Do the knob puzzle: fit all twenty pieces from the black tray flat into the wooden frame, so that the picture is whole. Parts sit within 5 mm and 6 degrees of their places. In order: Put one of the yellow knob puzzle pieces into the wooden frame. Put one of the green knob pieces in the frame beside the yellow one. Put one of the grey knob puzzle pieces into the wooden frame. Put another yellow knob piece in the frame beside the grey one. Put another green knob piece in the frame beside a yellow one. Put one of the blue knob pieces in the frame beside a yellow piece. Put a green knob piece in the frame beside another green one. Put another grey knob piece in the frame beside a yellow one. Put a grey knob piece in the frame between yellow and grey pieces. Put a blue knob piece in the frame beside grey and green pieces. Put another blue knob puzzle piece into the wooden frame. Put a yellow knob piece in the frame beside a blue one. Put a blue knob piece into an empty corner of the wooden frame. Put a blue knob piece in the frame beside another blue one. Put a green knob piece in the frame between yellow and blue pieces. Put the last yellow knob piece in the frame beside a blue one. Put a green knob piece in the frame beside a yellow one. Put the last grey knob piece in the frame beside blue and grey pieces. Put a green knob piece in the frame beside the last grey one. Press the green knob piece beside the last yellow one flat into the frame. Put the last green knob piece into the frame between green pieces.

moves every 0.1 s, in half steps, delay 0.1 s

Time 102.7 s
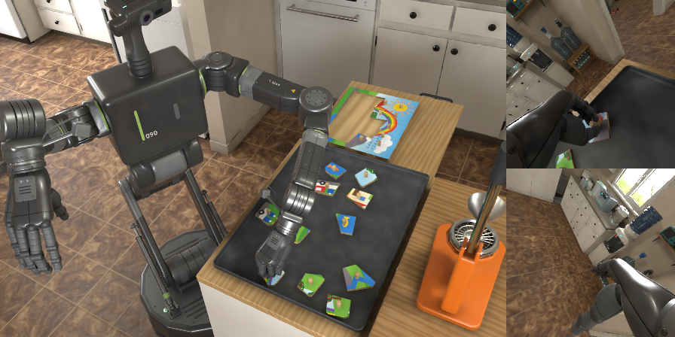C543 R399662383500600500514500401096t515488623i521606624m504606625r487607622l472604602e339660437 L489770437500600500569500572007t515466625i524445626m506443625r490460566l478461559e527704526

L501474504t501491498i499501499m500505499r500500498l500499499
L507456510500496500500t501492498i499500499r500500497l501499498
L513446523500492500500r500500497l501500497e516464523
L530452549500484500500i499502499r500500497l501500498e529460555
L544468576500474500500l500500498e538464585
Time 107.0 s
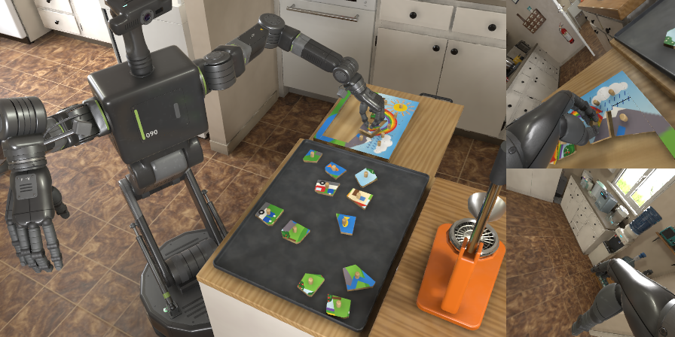C543 R399662384500600500514500401096t515488623i521606624m504606625r487607622l472604602e339660437 L582772589500600500409500541004t515464625i524445625m506444626r490457558l479459553e496699638

hold
hold
L500498497501502499500
L496500493505510490500
L495502491506516486500
L495504494505512487500
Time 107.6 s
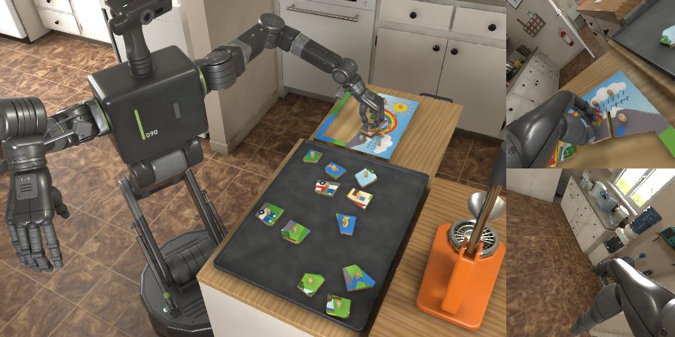C543 R400662384500600500514500401096t515488623i521606624m504606625r487607622l472604602e339660437 L582773589504600502411503545004t515464625i524445626m506444626r490457558l479459553e496699638

L497506497
L499506499
L502506496
L502506493
L502504490
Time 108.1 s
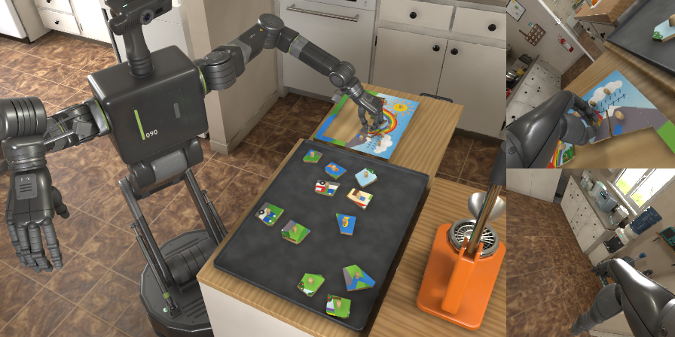C543 R399662384500600500514500401096t515488623i521606624m504606625r487607622l472604602e339660437 L582775588508600503413506548004t515464625i524445626m506444626r490457558l479459553e495700638

L500504492
L499502496
L499500499
hold
hold
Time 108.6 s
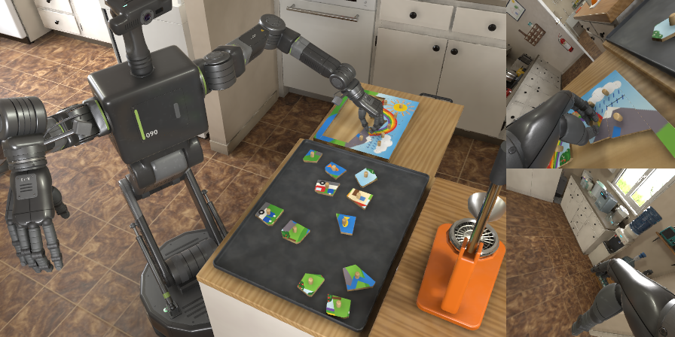C543 R399662384500600500514500401096t515488623i521606624m504606625r487607622l472604602e339660437 L582776587508600503413506548004t515464625i524445626m506444626r490457558l479459553e496700638

L499500499t500496499i500501499m500502499
L499502499499500501500t499500500i500501500m500501500
Lt500501500i500499500m500499500
Lt500502500i500498500m500498500
L497500497t500502500i500497500m500498500
L497498497t500503500i500497500m500497500
